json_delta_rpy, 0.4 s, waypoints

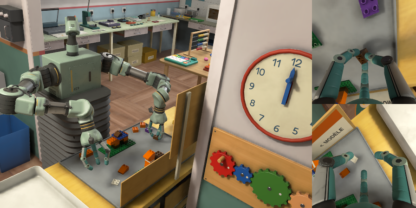R 569 -275 933, 48 -6 -88, -80 -45 -40, 59, tips 0 -37 147, 33 19 147, -33 19 147. L 507 202 846, 0 0 -100, -20 98 0, 22, tips 0 11 147, 21 -9 150, -22 -9 151. Base. Camera 1359 -931 1723, -55 71 -44, 76 64 8

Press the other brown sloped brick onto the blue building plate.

{"right": {"position": {"x": -0.4, "y": -0.1, "z": 0.3}, "grip": 0.41, "thumb": {"thumb_x": 0.0, "thumb_y": 0.0, "thumb_z": -0.1}, "index": {"index_x": -0.3, "index_y": -0.3, "index_z": -0.1}, "middle": {"middle_x": 0.1, "middle_y": 0.4, "middle_z": 0.5}}, "left": {"position": {"x": -49.5, "y": -74.8, "z": 70.2}, "rotation": {"roll": 0.8, "pitch": -0.6, "yaw": -5.8}, "grip": 0.05, "thumb": {"thumb_x": 0.0, "thumb_y": -1.3, "thumb_z": -0.5}, "index": {"index_x": -13.9, "index_y": 2.5, "index_z": -4.3}, "middle": {"middle_x": 14.0, "middle_y": 3.0, "middle_z": -4.3}}}
